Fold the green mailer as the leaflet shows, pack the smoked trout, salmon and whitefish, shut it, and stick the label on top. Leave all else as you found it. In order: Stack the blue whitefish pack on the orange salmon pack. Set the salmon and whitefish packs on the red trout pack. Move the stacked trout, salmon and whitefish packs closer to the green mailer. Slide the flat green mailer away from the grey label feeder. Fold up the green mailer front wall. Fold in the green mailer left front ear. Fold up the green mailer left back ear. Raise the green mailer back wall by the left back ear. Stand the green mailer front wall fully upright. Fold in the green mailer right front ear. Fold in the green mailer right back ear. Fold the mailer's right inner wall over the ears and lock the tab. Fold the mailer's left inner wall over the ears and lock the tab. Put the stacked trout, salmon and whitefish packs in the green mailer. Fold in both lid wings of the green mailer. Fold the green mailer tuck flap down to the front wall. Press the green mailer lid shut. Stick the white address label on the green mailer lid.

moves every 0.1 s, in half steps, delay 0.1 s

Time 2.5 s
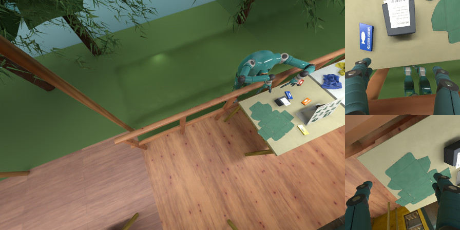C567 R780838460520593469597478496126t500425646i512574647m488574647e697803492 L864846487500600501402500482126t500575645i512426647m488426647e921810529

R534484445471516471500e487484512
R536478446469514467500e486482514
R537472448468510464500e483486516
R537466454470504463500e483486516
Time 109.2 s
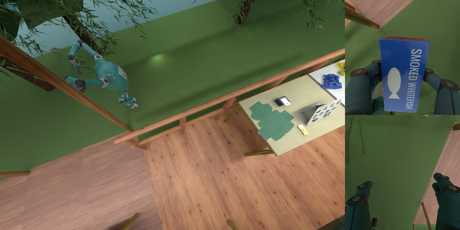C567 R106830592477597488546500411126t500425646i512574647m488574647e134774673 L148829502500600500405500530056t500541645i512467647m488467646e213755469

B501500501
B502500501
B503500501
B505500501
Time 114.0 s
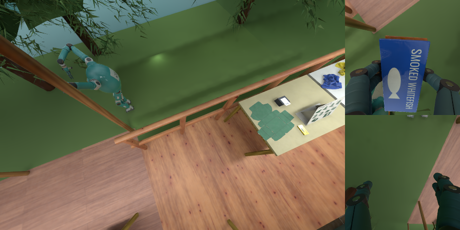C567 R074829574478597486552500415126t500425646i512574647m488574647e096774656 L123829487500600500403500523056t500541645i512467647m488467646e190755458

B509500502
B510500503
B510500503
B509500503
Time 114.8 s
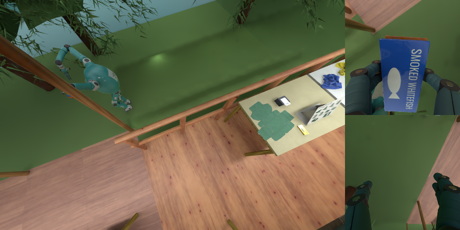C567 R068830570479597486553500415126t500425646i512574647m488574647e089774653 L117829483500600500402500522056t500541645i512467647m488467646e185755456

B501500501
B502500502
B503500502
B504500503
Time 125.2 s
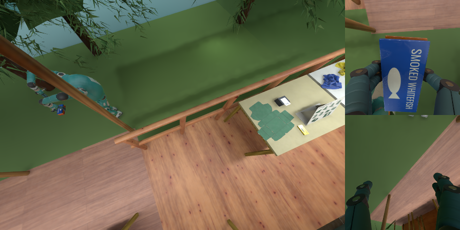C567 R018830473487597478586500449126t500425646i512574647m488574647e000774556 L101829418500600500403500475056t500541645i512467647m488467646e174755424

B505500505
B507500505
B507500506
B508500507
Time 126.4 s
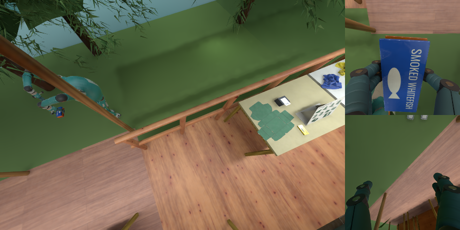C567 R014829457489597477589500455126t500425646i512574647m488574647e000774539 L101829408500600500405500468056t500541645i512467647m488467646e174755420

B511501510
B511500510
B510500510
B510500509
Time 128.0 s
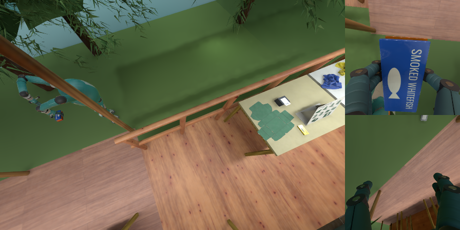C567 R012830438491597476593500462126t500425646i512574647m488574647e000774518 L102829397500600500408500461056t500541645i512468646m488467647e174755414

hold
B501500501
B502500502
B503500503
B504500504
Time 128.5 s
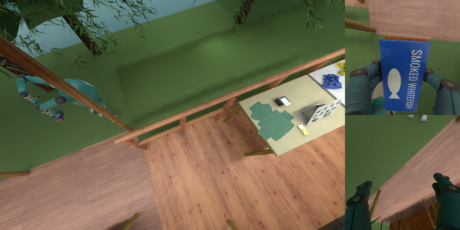C567 R012830437491597476593500463126t500425646i512574647m488574647e000774516 L103829396500600500408500460056t500541645i512468646m488467647e174755414

B506500505
B507500505
B507500506
B507500507
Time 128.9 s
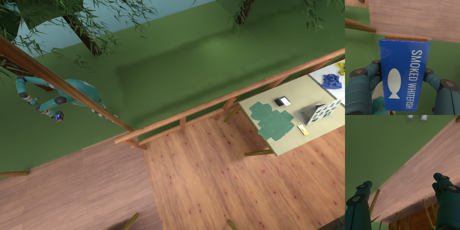C567 R011830434491597476593500464126t500425646i512574647m488574647e000774512 L103829394500600500409500459056t500541645i512468646m488467647e174755412

B508500507
B509500508
B509500508
B510500509
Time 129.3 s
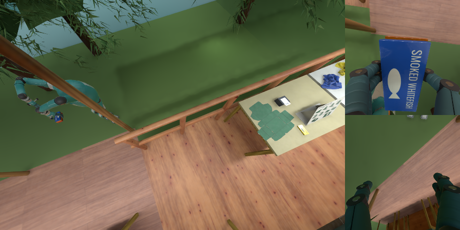C567 R011829429492597476594500466126t500425646i512574647m488574647e000774506 L103829391500600500410500457056t500541645i512468646m488467647e174755411

B510500509
B511500510
B511500510
B511500510
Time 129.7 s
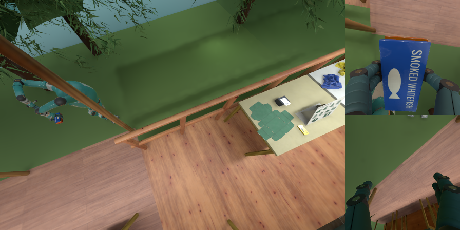C567 R011830421492597476595500469126t500425646i512574647m488574647e000774498 L104829387500600500411500454056t500541645i512468646m488467647e174755409

B511500510
B511500510
B510500509
B510500509
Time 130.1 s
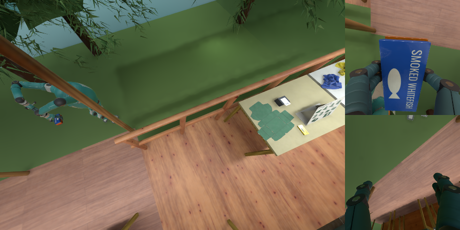C567 R011830414493597475596500472126t500425646i512574647m488574647e000774490 L105829382500600500413500452056t500541645i512468646m488467647e174755407

B510501509
B510501509
B509500508
B509500508
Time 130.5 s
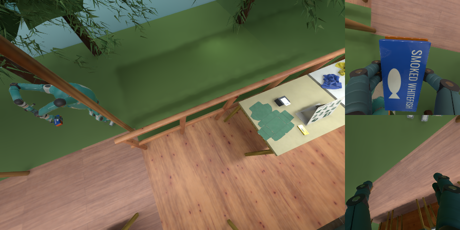C567 R011830409494597475597500474126t500425646i512574647m488574647e000774483 L106829379500600500414500450056t500541645i512468646m488467647e175755405

B508500507
B507500506
B506500506
B505500505
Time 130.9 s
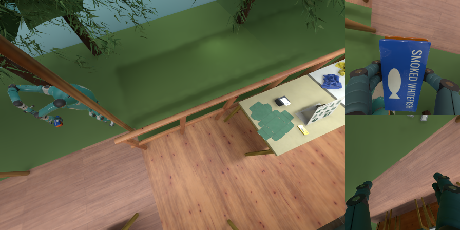C567 R011830404494597475597500476126t500425646i512574647m488574647e000774477 L107829376500600500415500448056t500541645i512468646m488467647e175755403

B505500504
B504500503
B503500503
hold
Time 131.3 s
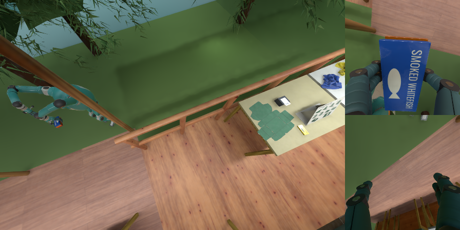C567 R011830401494597475597500478126t500425646i512574647m488574647e000774475 L107829375500600500415500447056t500541645i512468646m488467647e175755403

hold
hold
B501500501
B503500502
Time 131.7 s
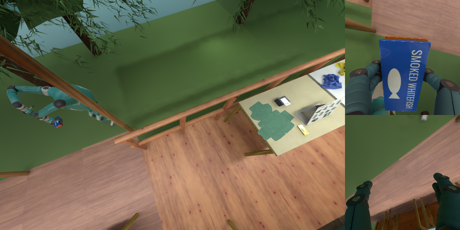C567 R012829401494597475598500478126t500425646i512574647m488574647e000774474 L108829375500600500415500447056t500541645i512468646m488467647e175755403

B504500503
B505500504
B505500505
B506500506
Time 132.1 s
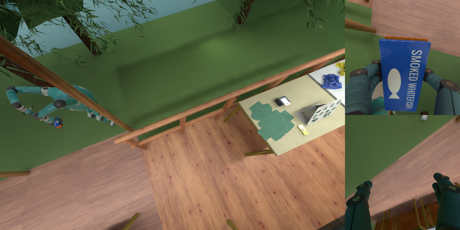C567 R012830398495597475598500479126t500425646i512574647m488574647e000774471 L108829373500600500416500446056t500541645i512468646m488467647e175755402

B507500506
B507500506
B508500507
B509500508
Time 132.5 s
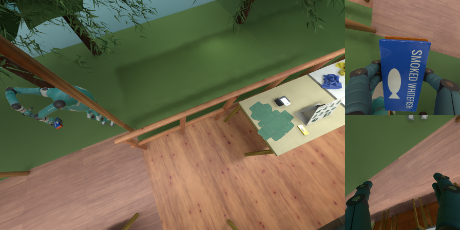C567 R012830394495597475598500481126t500425646i512574647m488574647e000774465 L109829370500600500417500444056t500541645i512468646m488467647e176755400

B509500509
B510500509
B510500509
B511500509
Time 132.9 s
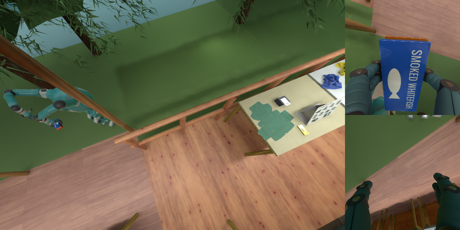C567 R013830387496597475599500483126t500425646i512574647m488574647e000774458 L110829367500600500419500442056t500541645i512468646m488467647e176755399

B511500510
B511500510
B511500510
B511500510
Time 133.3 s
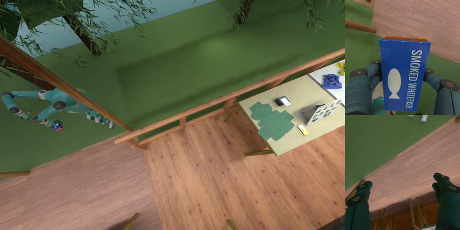C567 R014830380497597475599500486126t500425646i512574647m488574647e000774450 L112829363500600500420500439056t500541645i512468646m488467647e177755397

B510500510
B510500509
B510500509
B510500509
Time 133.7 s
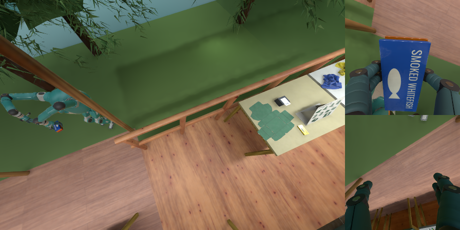C567 R015830375497597475599500489126t500425646i512574647m488574647e000774442 L113829359500600500422500437056t500541645i512468646m488467647e177755395

B510500508
B509500508
B508501507
Li500510499m500512498 B507501507
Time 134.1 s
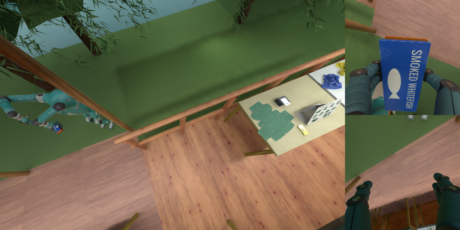C567 R016830368498597475600500492126t500425646i512574647m488574647e000774435 L115829356500600500424500435056t500541645i512468646m488467647e178755393

B506500506
B506500505
B505500504
B504500504
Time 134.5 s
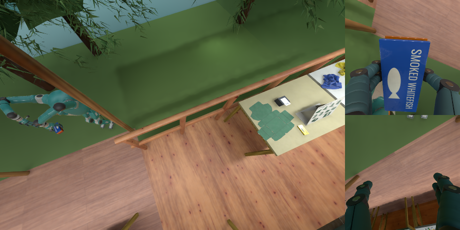C567 R017830365498597474600500493126t500425646i512574647m488574647e000774431 L116829354500600500425500434056t500541645i512467647m488467647e178755392

B503500503
hold
B501500501
hold
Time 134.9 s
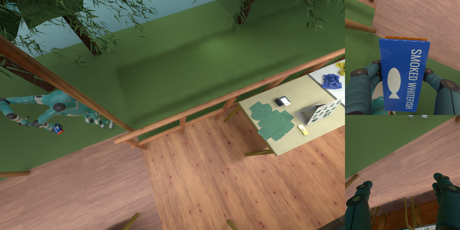C567 R017830363499597474600500494126t500425646i512574647m488574647e000774429 L116829353500600500425500434056t500541645i512467647m488467647e178755392

B501500501
B502500502
B503500503
B505500504
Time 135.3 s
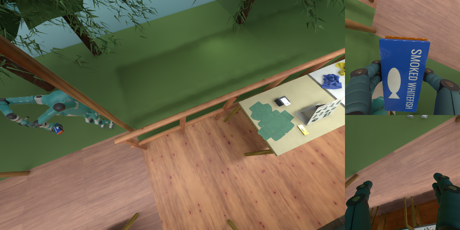C567 R017830362499597474600500494126t500425646i512574647m488574647e000774428 L117829352500600500426500433056t500541645i512467647m488467647e179755392

B506500504
B506500505
B506500506
B508500507
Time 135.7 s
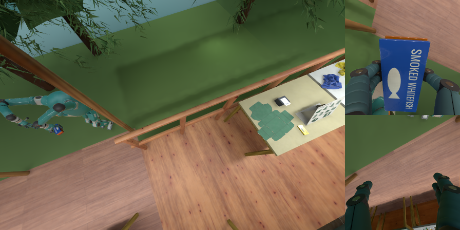C567 R018830359499597474600500496126t500425646i512574647m488574647e000774423 L117829350500600500427500432056t500541645i512467647m488467647e179755390

B509500508
B509500508
B509500509
B510500509
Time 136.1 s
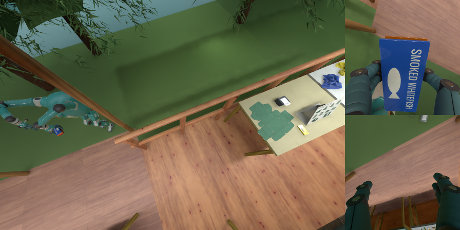C567 R020830353500597474600500499126t500425646i512574647m488574647e000774416 L119829347500600500428500430056t500541645i512467647m488467647e180755389

B511500509
B511500510
B511500510
B511500510
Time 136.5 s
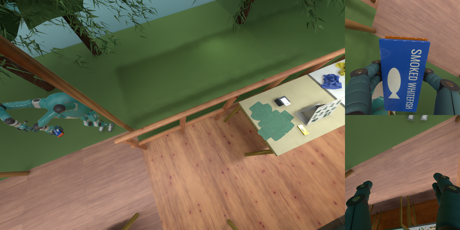C567 R022830346501597474600500502126t500425646i512574647m488574647e000774408 L121829343500600500431500428056t500541645i512467647m488467647e180755387

B510500509
B510500510
B510500509
B510500509
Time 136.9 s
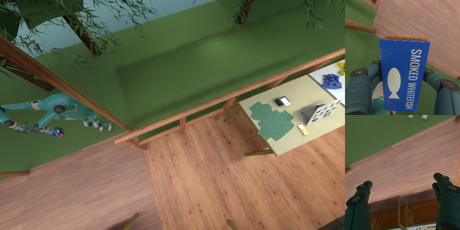C567 R024830341501597474600500504126t500425646i512574647m488574647e000774400 L123829340500600500432500426056t500541645i512467647m488467647e181755385

B510500508
B509500508
B508500508
B507500507
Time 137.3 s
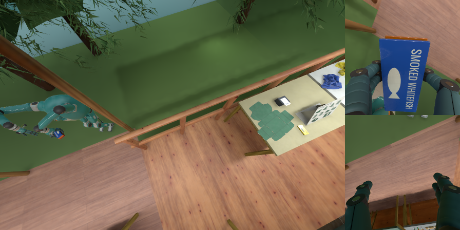C567 R026830335502597475600500507126t500425646i512574647m488574647e000774393 L125829337500600500434500425056t500541645i512467647m488467647e182755384

B507500506
B506500505
B505500504
B503500503
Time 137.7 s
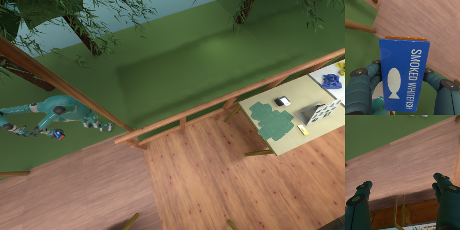C567 R027830331502597475600500508126t500425646i512574647m488574647e000774389 L126829335500600500435500424056t500541645i512467647m488467647e182755383

B502500502
B502500502
hold
hold
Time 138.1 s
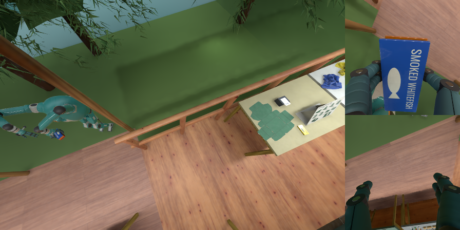C567 R027830331502597474600500509126t500425646i512574647m488574647e000774387 L127829335500600500436500423056t500541645i512467647m488467647e183755382

B501500501
B502500502
B504500503
B505500504
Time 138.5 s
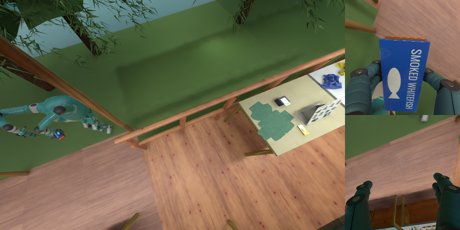C567 R028829329503597474600500509126t500425646i512574647m488574647e000774386 L127829334500600500436500423056t500541645i512467647m488467647e183755382

B506500505
B506500506
B507500506
B508500507
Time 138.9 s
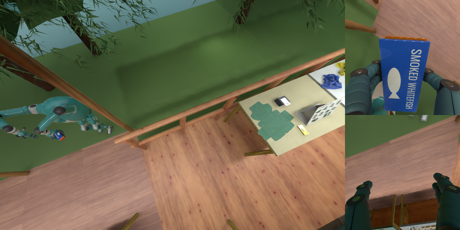C567 R029829325503597474599500511126t500425646i512574647m488574647e000774381 L129829332500600500438500422056t500541645i512467647m488467647e183755381

B508500508
B509500508
B510501508
B510501509
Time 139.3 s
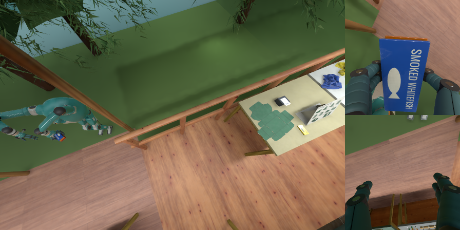C567 R032830320504597475599500513126t500425646i512574647m488574647e000774374 L131829329500600500440500420056t500541645i512467647m488467647e184755379

B510500510
B510500510
B511500510
B511500509
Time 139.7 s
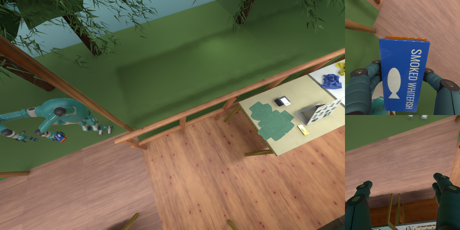C567 R035829314504597475599500516126t500425646i512574647m488574647e000774366 L134829326500600500442500419056t500541645i512467647m488467647e186755378

B511500509
B511500510
B511500510
B510500509
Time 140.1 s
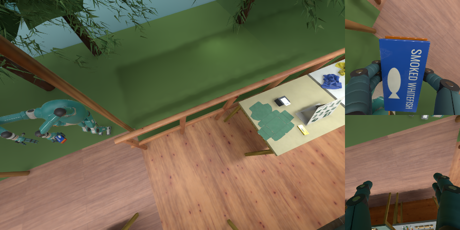C567 R038830308505597475598500519126t500425646i512574647m488574647e000774358 L136829323500600500444500417056t500541645i512467647m488467647e187755376

B509500509
B509500509
B509500508
B509500507
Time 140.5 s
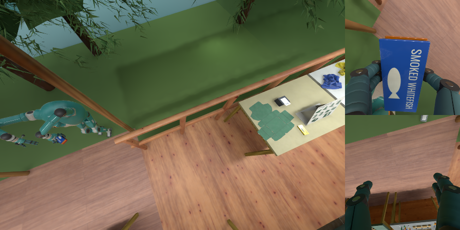C567 R040829303506597475598500521126t500425646i512574647m488574647e000774351 L138829320500600500446500416056t500541645i512467647m488467647e188755375

B508500507
B507500506
B505500505
B505500504
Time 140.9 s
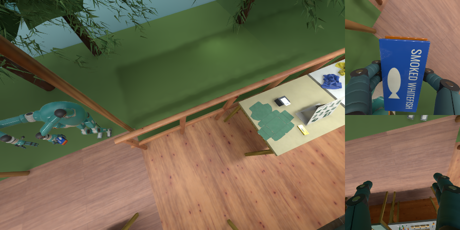C567 R042830299506597475597500523126t500425646i512574647m488574647e000774346 L140829318500600500448500415056t500541645i512467647m488467647e188755374

B504500504
B503500503
B502500502
hold
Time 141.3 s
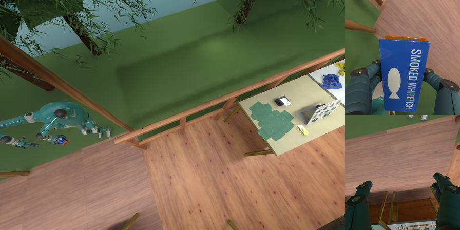C567 R043830298506597475597500524126t500425646i512574647m488574647e000774344 L141829317500600500449500414056t500541645i512467647m488467647e189755373

hold
B501500501
B503500502
B504500504
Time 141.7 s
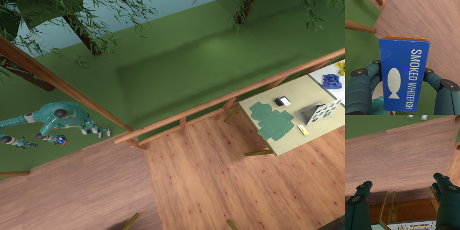C567 R044829297506597475597500524126t500425646i512574647m488574647e000774343 L141829317500600500449500414056t500541645i512467647m488467647e189755373

B505500505
B506500506
B507500506
B509500507
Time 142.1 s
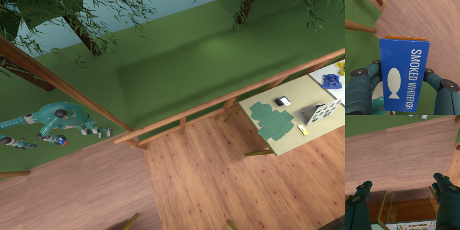C567 R046829294507597475597500526126t500425646i512574647m488574647e000774338 L143829316500600500450500413056t500541645i512467647m488467647e190755372

B510500508
B511500510
B511500511
B512500511
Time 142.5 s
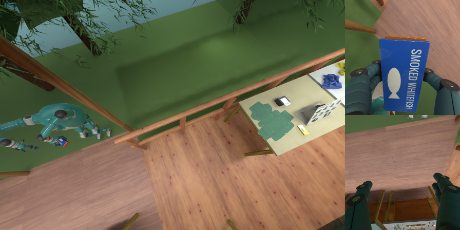C567 R050830287508597476596500529126t500425646i512574647m488574647e000774331 L146829312500600500453500412056t500541645i512467647m488467647e191755370

B513501512
B515501513
B515500514
B516500514
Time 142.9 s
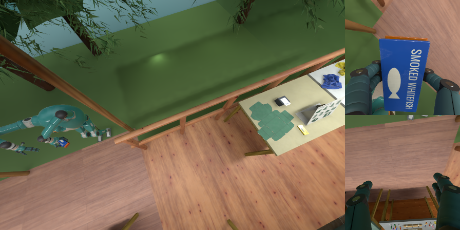C567 R055830281508597476595500532126t500425646i512574647m488574647e000774320 L150829309500600500456500410056t500541645i512467647m488467647e193755369

B516500514
B517500515
B517500515
B517500516
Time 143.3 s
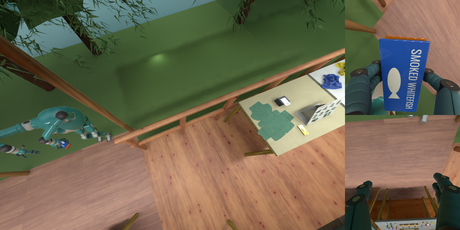C567 R061830271510597476593500537126t500425646i512574647m488574647e000774309 L156829304500600500461500408056t500541645i512467647m488467647e195755366

B517500516
B518501516
B518501516
B518500516
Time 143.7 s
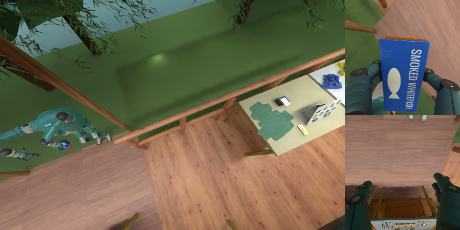C567 R069830263511597477591500541126t500425646i512574647m488574647e000774296 L161829300500600500465500406056t500541645i512467647m488467647e198755364

B517500516
B517500515
B517500515
B516500515
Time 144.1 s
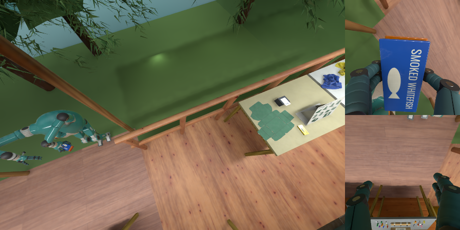C567 R076829255512597477589500546126t500425646i512574647m488574647e000774284 L166829296500600500469500405056t500541645i512467647m488467647e200755362

B516500514
B515500513
B515501513
B514501513
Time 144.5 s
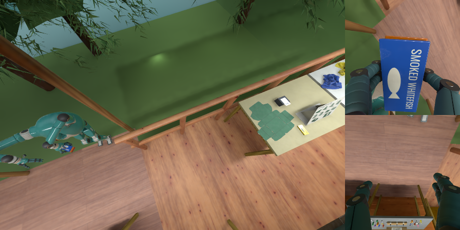C567 R082830249513597478587500549126t500425646i512574647m488574647e000774274 L171829294500600500473500404056t500541645i512467647m488467647e202755360

B513500512
B512500511
B511500510
B510500509
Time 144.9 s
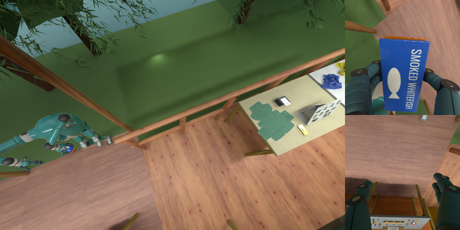C567 R088830244513597478586500552126t500425646i512574647m488574647e005774266 L175829291500600500476500403056t500541645i512467647m488467647e204755359

B509500508
B508500507
B507500506
B505500505
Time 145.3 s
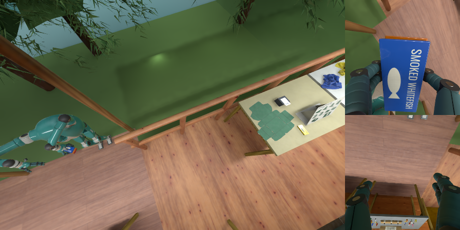C567 R091830240514597478584500553126t500425646i512574647m488574647e008774261 L178829290500600500478500402056t500541645i512467647m488467647e206755358

B504500504
B503500503
hold
B501500501
